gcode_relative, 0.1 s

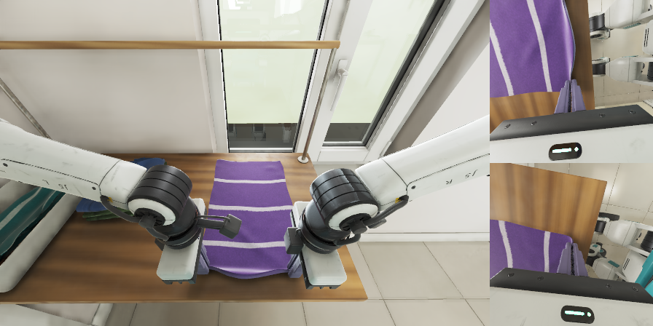R 299 -109 21, 1 5 -100, -100 -1 -1, 4. L 306 94 21, 1 -5 -100, -100 -1 -1, 4. Base. Head 0 42. Camera 154 0 469, 74 0 -67, 0 -100 0

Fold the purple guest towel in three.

T1 G91 G1 X-2.1 Y-0.2 Z8.9 A0.0 B0.0 C0.0 S0.0
T2 G91 G1 X-3.5 Y-0.5 Z9.3 A0.0 B0.0 C0.0 S0.0
